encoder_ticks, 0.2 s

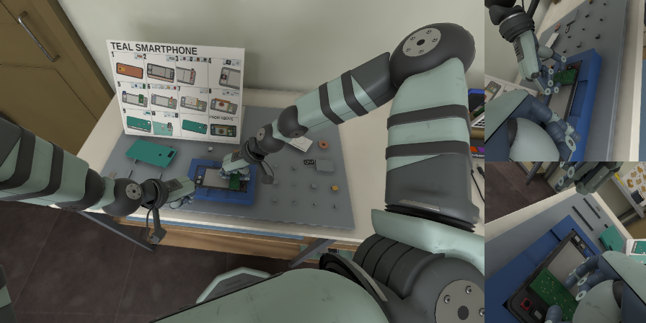R joints 120 32 31 118 8 -1 -78, 421 -95 48, -7 -2 -100, 41 91 -5, 15, tips 15 20 91, 14 58 92, 6 37 54, -8 36 48. L joints 138 -4 6 133 -30 17 -58, 373 46 87, 1 -1 -100, -46 89 -1, 0, tips 18 -37 67, 14 -40 104, 5 -36 62, -8 -33 56. Torso joints 759. Base. Head -18 57. Camera 121 -22 629, 51 -16 -84, -31 -95 0
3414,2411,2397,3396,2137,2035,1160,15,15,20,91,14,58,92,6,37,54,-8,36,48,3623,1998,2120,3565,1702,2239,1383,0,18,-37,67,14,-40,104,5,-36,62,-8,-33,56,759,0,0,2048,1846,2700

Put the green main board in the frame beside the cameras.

3408,2416,2396,3377,2131,1996,1161,0,15,25,89,15,53,90,6,37,54,-8,36,48,3623,1998,2120,3566,1702,2240,1382,0,18,-37,68,14,-40,105,5,-36,62,-8,-33,56,759,0,0,2048,1848,2700
